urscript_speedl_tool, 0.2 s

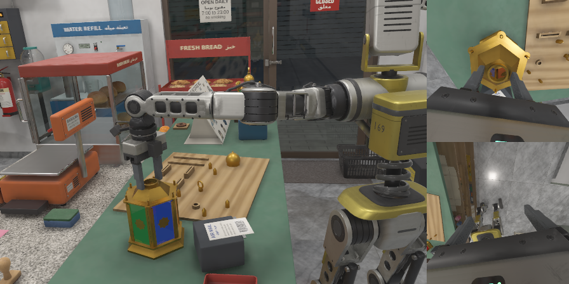R 652 187 1431, 0 100 0, 98 0 18, 110. L -190 412 862, 0 100 0, 57 0 82, 57. Base. Camera 603, -2 34 94, 100 5 0

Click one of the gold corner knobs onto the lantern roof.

speedl(in_tool([0.000, 0.000, 0.000, 0.00, 0.00, 0.00]), a=5) # right
rq_move(0) # right
speedl(in_tool([-0.001, 0.010, -0.060, 0.00, 0.00, 0.00]), a=5) # left
rq_move(122) # left
set_base([0.000, 0.000, 0.00])
